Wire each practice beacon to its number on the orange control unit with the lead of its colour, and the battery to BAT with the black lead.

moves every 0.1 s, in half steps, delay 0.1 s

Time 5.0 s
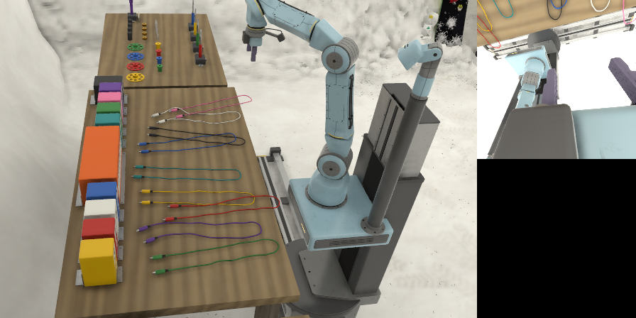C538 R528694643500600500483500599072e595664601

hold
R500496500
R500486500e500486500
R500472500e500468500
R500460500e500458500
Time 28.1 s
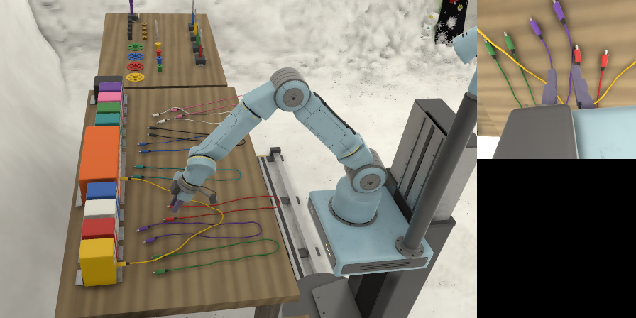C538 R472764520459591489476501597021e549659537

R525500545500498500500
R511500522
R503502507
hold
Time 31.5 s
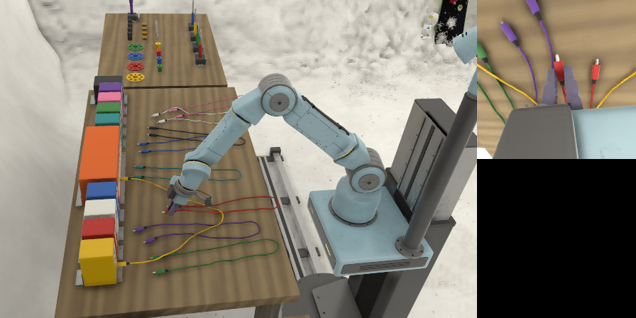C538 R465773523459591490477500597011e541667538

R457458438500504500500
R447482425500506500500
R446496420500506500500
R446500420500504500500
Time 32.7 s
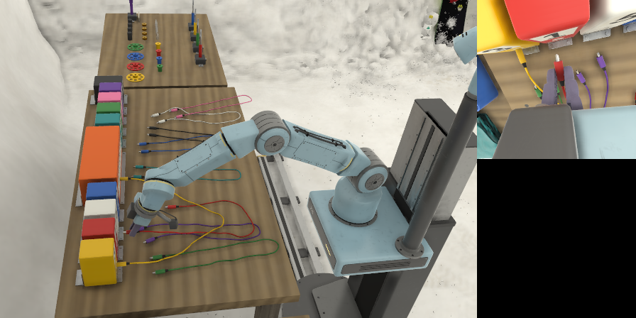C538 R442763488458591493484500599011e535682512

R500504500
R498518502
R496538501
R492552501
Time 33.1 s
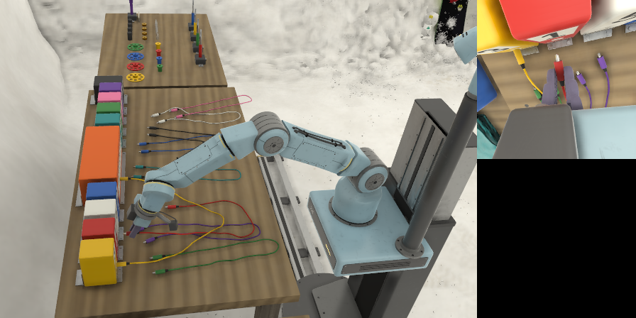C538 R441767488458591493484500599011e534685512

R486554500500500502500
R480536499
R476514498
R478502498
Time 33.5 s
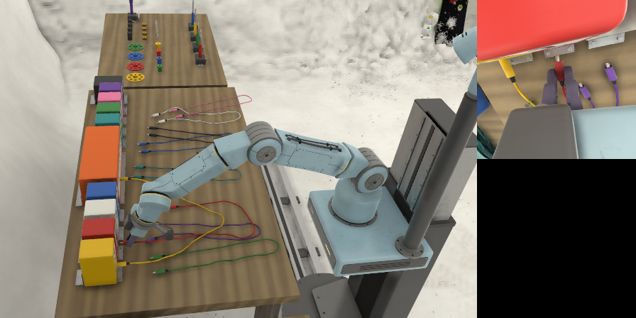C538 R437775488458590493484500599011e530693511

R478500496
R476498496
R476500496
R480500497
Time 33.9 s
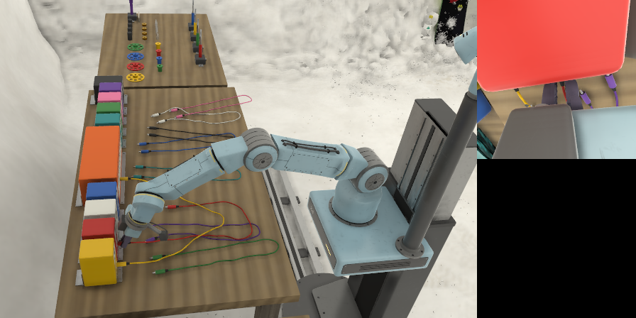C538 R434775488459591493484500599011e528698511

R486500498
R494500499
R500500500
R502500500
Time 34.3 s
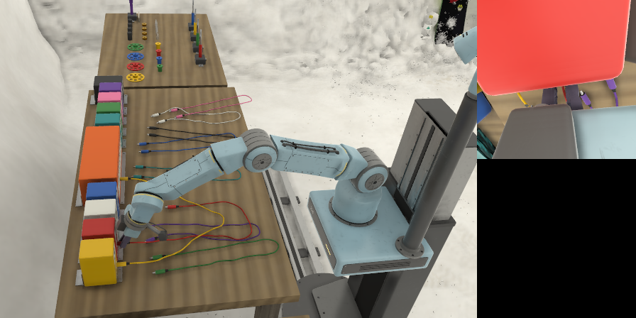C538 R434775488458591493484500599011e528697511

hold
hold
R502498500500500500510
R502498500500500500507
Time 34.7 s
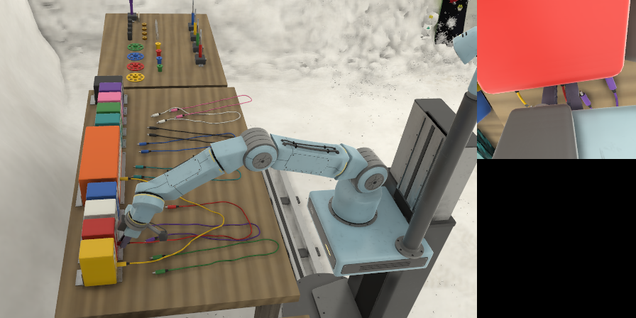C538 R434775488458590493484500599013e528696511

hold
hold
R502498500
R506486499
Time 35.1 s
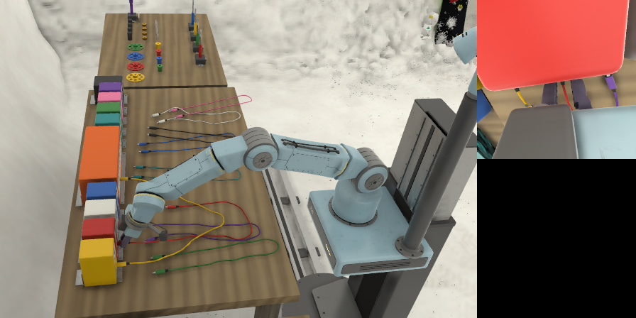C538 R435775488458590493484500599018e529696511

R514468500
R529452511500500500503
R544446527
R552462553
